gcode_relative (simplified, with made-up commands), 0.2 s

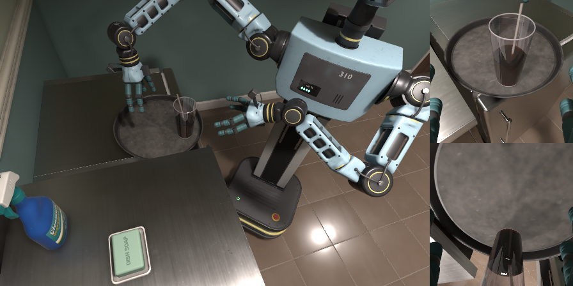R 342 -551 153, 6 23 -97, -94 -32 -13, 112, tips 18 -66 131, 19 66 131, -19 66 131, -19 -66 131. L 291 -250 190, 13 -89 -44, -99 -14 0, 112, tips 19 67 131, 19 -66 131, -19 -66 131, -19 66 131. Camera 850 -74 785, -58 -21 -79, -45 89 10

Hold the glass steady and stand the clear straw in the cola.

T1 G91 G1 X7.6 Y-13.9 Z-13.9 A-7.5 B-1.5 C1.2 S111.7
